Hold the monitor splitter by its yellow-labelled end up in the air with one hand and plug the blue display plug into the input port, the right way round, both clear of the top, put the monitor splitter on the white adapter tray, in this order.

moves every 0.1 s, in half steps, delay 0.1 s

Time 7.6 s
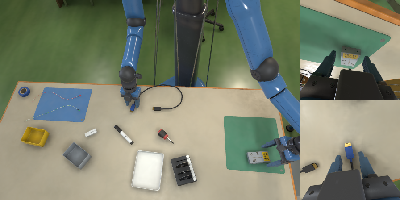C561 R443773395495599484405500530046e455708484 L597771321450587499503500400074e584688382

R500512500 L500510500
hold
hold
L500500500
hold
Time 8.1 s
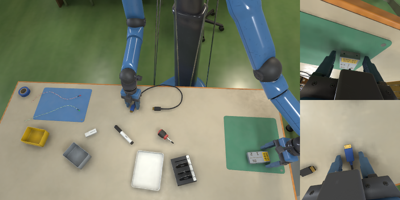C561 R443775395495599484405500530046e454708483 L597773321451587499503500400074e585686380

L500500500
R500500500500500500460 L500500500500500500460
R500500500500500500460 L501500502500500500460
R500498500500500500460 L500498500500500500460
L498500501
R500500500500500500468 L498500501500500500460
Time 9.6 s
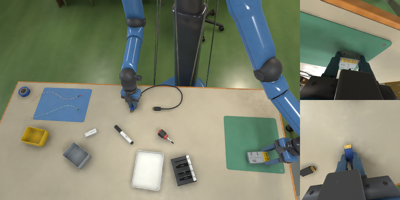C561 R443775395495599484405500530019e454708483 L597773321451587499503500400049e585685380

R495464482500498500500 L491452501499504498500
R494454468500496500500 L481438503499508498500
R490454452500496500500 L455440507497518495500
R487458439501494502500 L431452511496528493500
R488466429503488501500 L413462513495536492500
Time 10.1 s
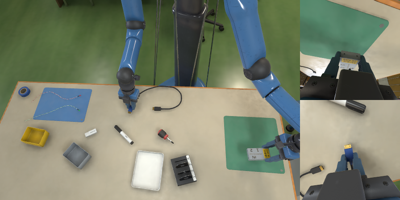C561 R442766388495599484404500528019e454709476 L592760321453588501496499400049e577694387

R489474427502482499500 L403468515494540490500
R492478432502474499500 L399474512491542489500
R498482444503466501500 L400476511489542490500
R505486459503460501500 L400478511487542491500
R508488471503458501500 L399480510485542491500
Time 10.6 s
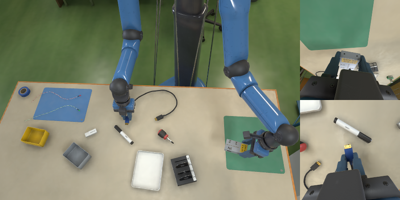C561 R440759369498599486400499507019e451706457 L566752324465593509459494409049e562701395

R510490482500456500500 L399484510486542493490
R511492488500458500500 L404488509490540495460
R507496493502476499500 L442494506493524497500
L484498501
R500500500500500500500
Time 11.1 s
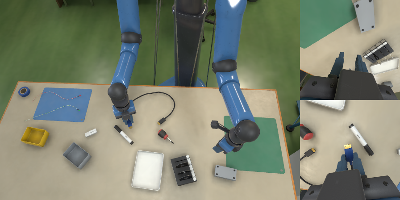C561 R442757364503599488404500471019e450704450 L542748327476597508430489430025e552704401

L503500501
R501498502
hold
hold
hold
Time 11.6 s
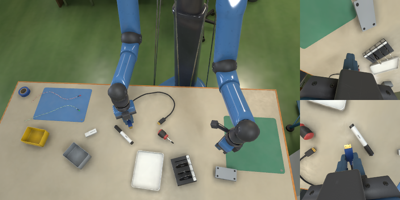C561 R442756364503599487404500471019e450704450 L542748327475597508430488430000e552704401

L502500496498510501540
L507500493494522502540
L512502485489538505540
L516504480485554507540
L518504477484562508540
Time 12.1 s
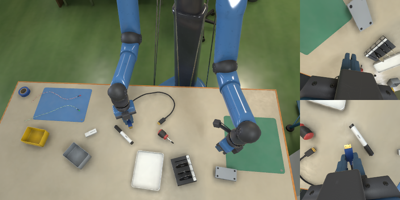C561 R442757364503599487404500471019e450704450 L543748325475596508419484443012e552703399

L518506477483564506540
L520508475483566506535
L520508475483566506500
L520508475481566507500
L518510477481566507500
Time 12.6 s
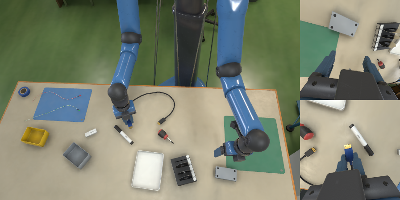C561 R442757364503599487404500471019e450704450 L548750318473596509404473504076e555701392

L518510477481566507500
L520512475481566507500
L520512475481566507500
L518514477481566507500
L518514477478566507500
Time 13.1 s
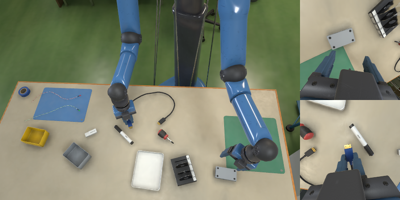C561 R442757364503599487404500471019e450704450 L554754311472596509429473565076e558697385

L520514475478566507500
L518516477481566507500
L520516475481564507500
L518518477481560507500
L516516480481556507500
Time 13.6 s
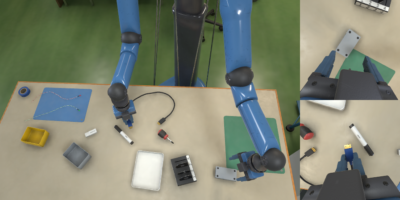C561 R442757364503599487404500471019e450704450 L559758305471595509484485598076e561691377

L512512485486542504500
L508506490491526501500
L504502495
L500500500498502501500
hold
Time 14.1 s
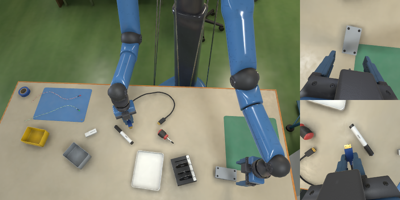C561 R442757364503599488404500471019e450704450 L562761301470595509518496598076e563687372

hold
L498510501
L495522503
L490534504501502502500
L488544503
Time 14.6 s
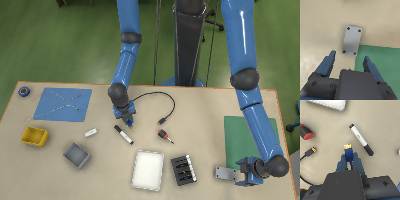C561 R442757364503599487404500471019e450704450 L561764301470595509518497598076e563687371

L488540503
L490532504
L494520502498500501500
L497510502
hold
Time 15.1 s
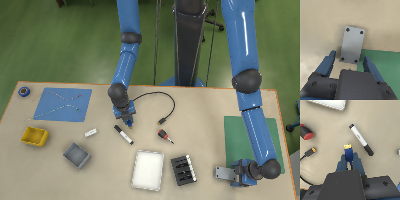C561 R442757364503599488404500471019e450704450 L559773302469594509519496598076e563683367

L500500500
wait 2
L500498500500500500460
L500500500500500500460
L500500500500500500460
hold
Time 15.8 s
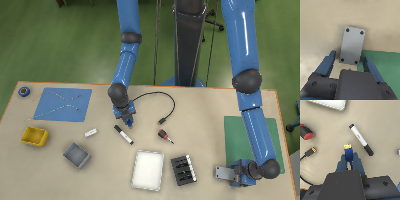C561 R442757364503599488404500471019e450704450 L558774302469594509519497598076e563682367

L500498500500500500460
L500498500500500500460
L501500502500500500490
L501500502500500500490
L500500500500500500490
hold
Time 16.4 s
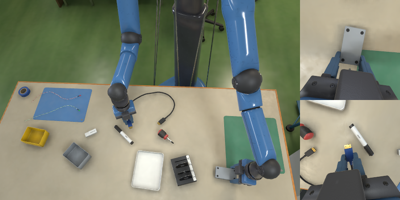C561 R442757364503599488404500471019e450704450 L558774302468594509519497598049e563682367

hold
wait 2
L502494503500500496500
L504486507499500491500
L506474517499498484500
L510466527497498476500
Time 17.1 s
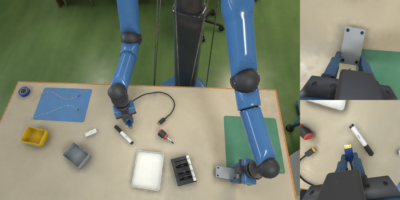C561 R442757364503599488404500471019e450704450 L559773303472595509519496598049e562686370

L513462535496498467500
L517460541496496457500
L520464542496496453500
L519470540496496453500
L518474539496496453500
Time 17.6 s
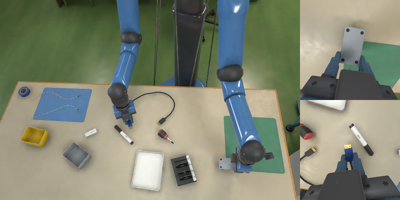C561 R442757364503599488404500471019e450704450 L563763312505600505514495599049e554699389

L518476536495496451500
L516478532493496452500
L513478532493496452500
L512482530496496453500
L513484527496496453500
